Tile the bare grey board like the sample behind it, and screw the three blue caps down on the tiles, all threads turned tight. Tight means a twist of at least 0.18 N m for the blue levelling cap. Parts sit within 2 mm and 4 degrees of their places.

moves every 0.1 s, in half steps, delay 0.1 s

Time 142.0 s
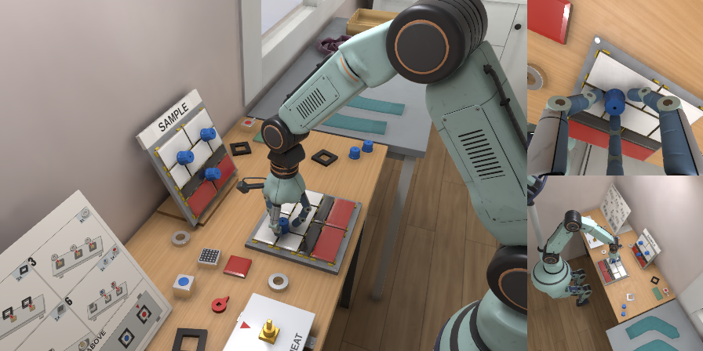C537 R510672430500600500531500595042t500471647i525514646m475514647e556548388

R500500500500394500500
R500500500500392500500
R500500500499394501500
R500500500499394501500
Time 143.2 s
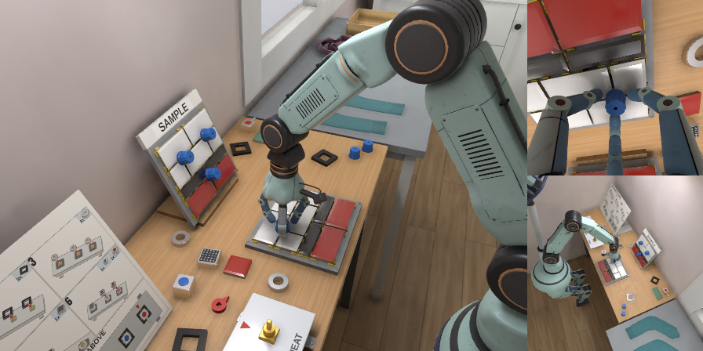C537 R510672431500600500414500450042t500471647i525514646m475514647e556548388

R500500500501454501500t500505500i496498500m504498500
Rt500505500i496498500m504498500
R500500500500496500500t500505500i496498500m504498500
Rt500505500i496498500m504498500
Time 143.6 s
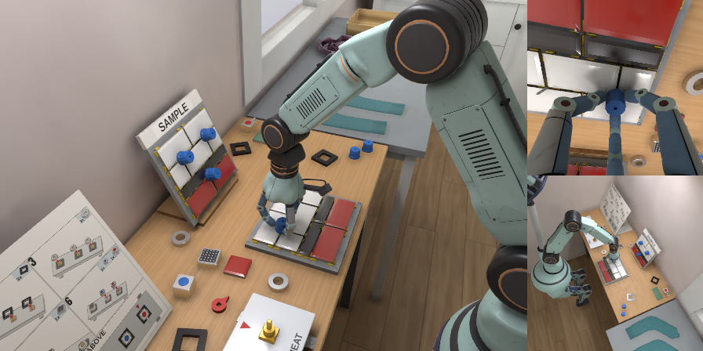C537 R510672431500600500431500428030t500478647i521512647m480512647e556548388

R500500500500510500500t500505500i496498500m504497500
R500500500500530500500t500503498i496498498m504498498
R500500500500554500500t500509495i489494494m511493494
R500502500499576499500t500515492i482490489m518489489
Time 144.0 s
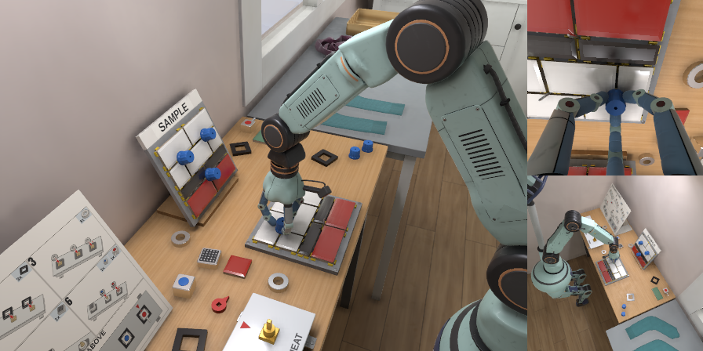C537 R510672431500600500421500439026t500480647i519510647m482511647e556548388

R500500500499588499500t500516492i480489488m519487488
R500498500501592499500i481490489m518488489
R500498500501592499500i481490490
R500498500500594500500
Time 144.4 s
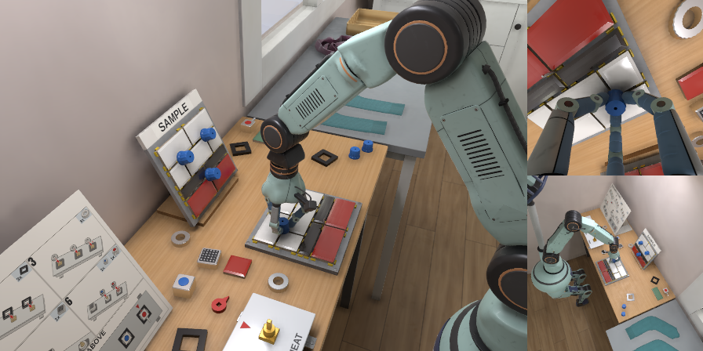C537 R510672431500600500400500500023t500481646i518510646m483511646e556548388

R500498500500594500500
R500498500500594500500
R500498500500592500500
R500498500500594500500
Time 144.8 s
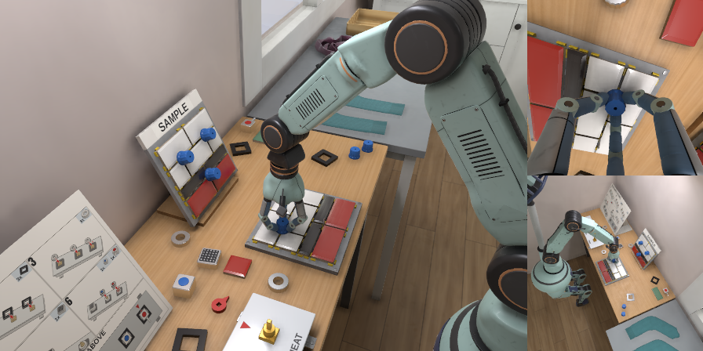C537 R510672430500600500424500565023t500481646i517510646m483511646e556548388

R500498500500592500500
R500498500500592500500m517487490
R499498501500584500500
R497498500500572500500i479493489m514485490
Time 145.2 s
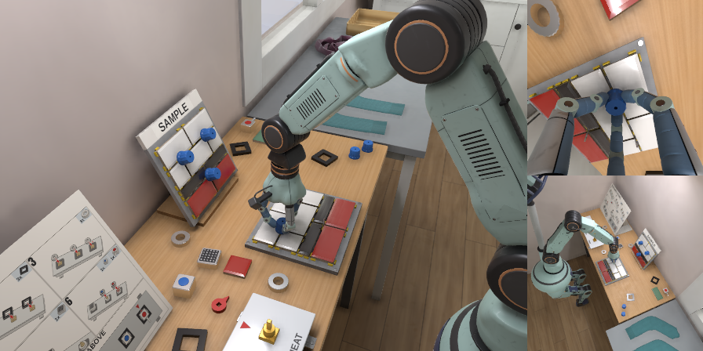C537 R510672430500600500482500598023t500481646i520507646m486512645e556548388

R496498501500566500500i477496489
R496500501500566500500i476496488m513487491
R497498503501568499500
R497498503501566499500
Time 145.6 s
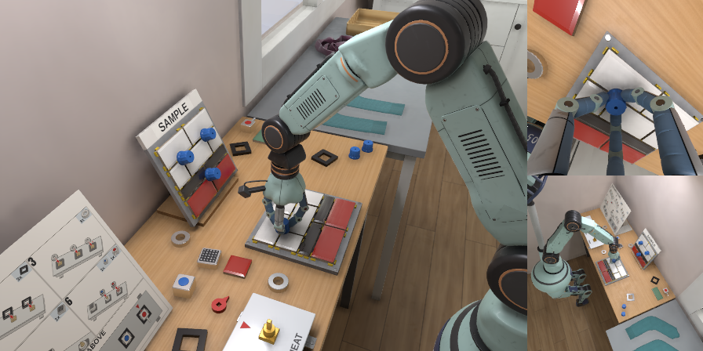C537 R510672430500600500532500595023t500481646i520506646m485510645e556548388

R497498503500562500500i475498489m512486491
R499498504500560500500
R500498503500548500500i476502490m513482490
Ri477505491m512480490
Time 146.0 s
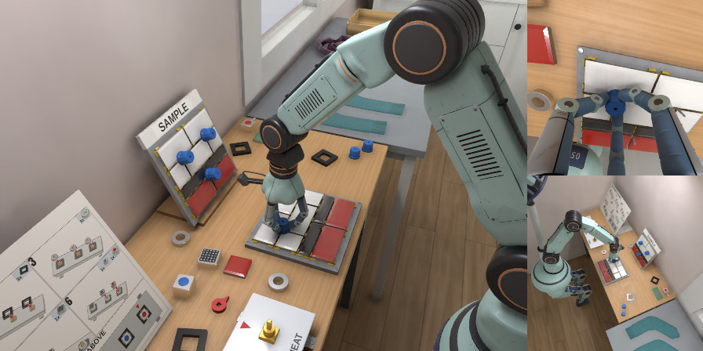C537 R509672430500600500570500571022t500482646i519502645m486513645e555548388

Rt501515493i476506491m511478490
Rt501515493i476507491m511476490
Rt501515493i475508491m510476489
Rt500508497i489500496m507488495
Rt500499500i500499500m501500500
Rt500498500i502501500m498501500
R501500501t500496500i503503500m496502500
